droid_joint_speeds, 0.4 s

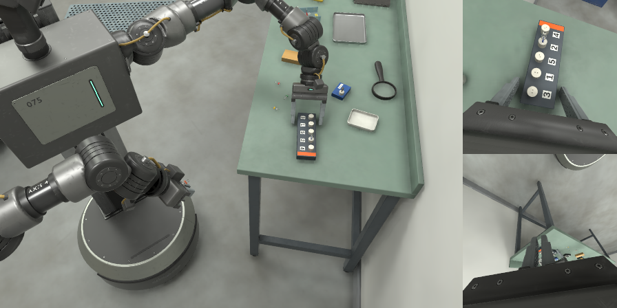R joints 99 -1 -81 89 -69 11 88, 465 146 1002, -6 50 -87, -99 -13 0, 7. L joints 55 101 -82 92 -36 31 -129, 367 635 837, 45 -38 -81, -65 -76 0, 80. Torso joints 660. Camera 938 11 1811, -50 29 -81, 55 83 -5

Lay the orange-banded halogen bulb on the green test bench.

[-0.22, 0.00, -0.05, 0.02, 0.14, -0.13, -0.07, 1.00, 0.02, 0.09, 0.32, 0.13, -0.33, 0.04, 0.03, 0.64, 0.000]
